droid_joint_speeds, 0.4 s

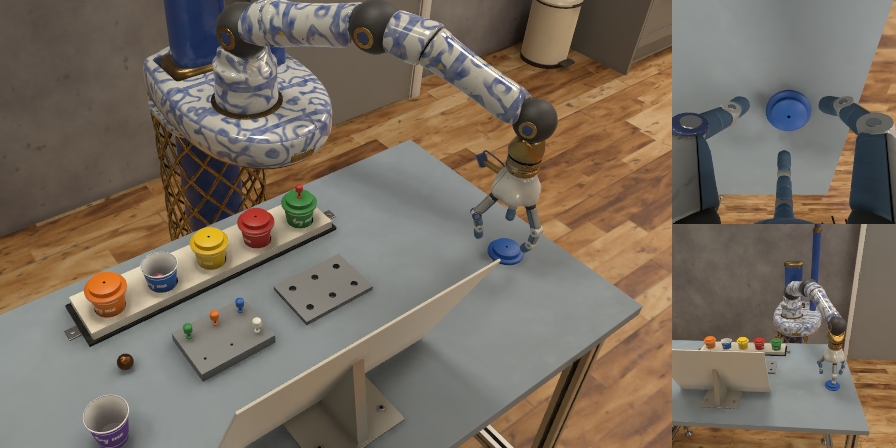R joints -18 66 6 45 -5 70 -39, 657 217 57, -1 0 -100, 48 88 0, 85, tips 0 -50 147, 44 25 147, -44 26 147. Torso joints 581. Base. Camera 1257 -663 949, -59 46 -66, 59 81 4

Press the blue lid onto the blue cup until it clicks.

[-0.03, 0.10, -0.01, -0.18, 0.00, 0.08, 0.01, 0.39, 0.000, 0.000, 0.000, 0.000, 0.000, 0.000, 0.000, 0.000, 0.000, 0.000, 0.000, 0.000, 0.000]
